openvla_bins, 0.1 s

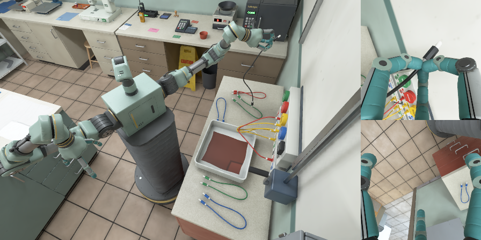R -386 165 785, 8 60 79, 99 -13 -1, 142, tips 0 -82 147, 71 41 147, -71 41 147. L 479 -408 1004, 94 10 32, 31 -60 -74, 1, tips 0 10 131, 8 0 135, -8 0 135. Base. Camera 1132, -8 -60 -79

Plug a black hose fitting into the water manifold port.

128 128 128 128 128 128 255 128 128 128 128 128 128 128 128 128 128 128 128 128 128 128 2 128 128 128 128 128 128 128 128 128 128 128 128
